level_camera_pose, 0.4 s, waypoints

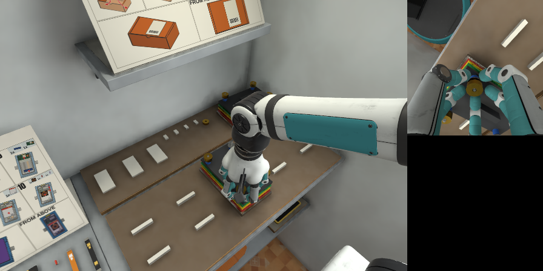R 91 540 347, 0 100 1, -35 -1 93, 33, tips 0 -24 147, 23 -8 146, 14 20 147, -14 20 146, -22 -7 147. Base. Camera 648, -1 70 71, 100 1 0
R523635337500600501465499593033t500500500i500500500m500500500r500500500l500500500 B500500500

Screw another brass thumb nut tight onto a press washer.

R523635337500600500407500536033l499500501
